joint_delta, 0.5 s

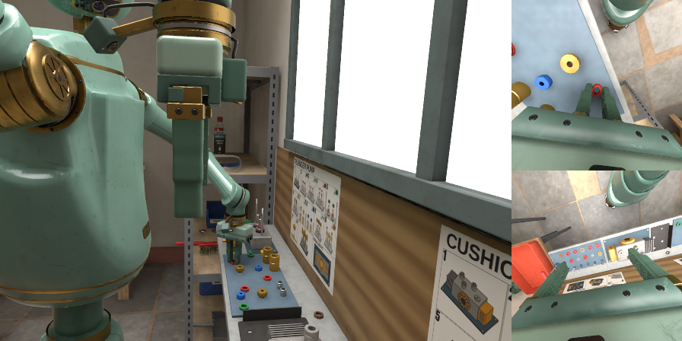R joints 17 137 -17 130 150 -77 39, 276 -401 414, 0 0 -100, 0 100 0, 110. L joints 54 60 -94 100 79 -67 122, 351 335 15, 0 0 -100, -82 57 0, 18. Torso joints 435. Base. Camera 299 -715 480, 11 98 -16, 99 -10 3

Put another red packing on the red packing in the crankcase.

L529538512533543466484497 B500500500
